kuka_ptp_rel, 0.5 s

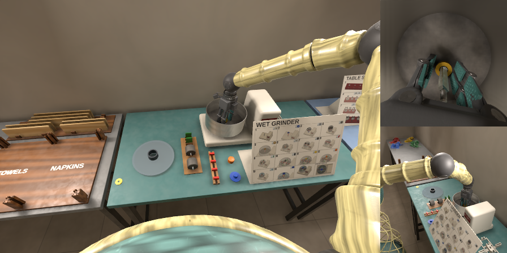R joints 115 36 36 94 -67 -52 6, 792 -281 955, 0 1 -100, 56 -83 -1, 45. Torso joints 765. Base. Camera 130 -10 1614, 69 -8 -72, -12 -99 0

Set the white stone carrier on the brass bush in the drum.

PTP_REL {A1 1.46, A2 0.26, A3 -0.06, A4 0.51, A5 0.72, A6 -0.93, A7 -0.31}
GRIP(44.8)
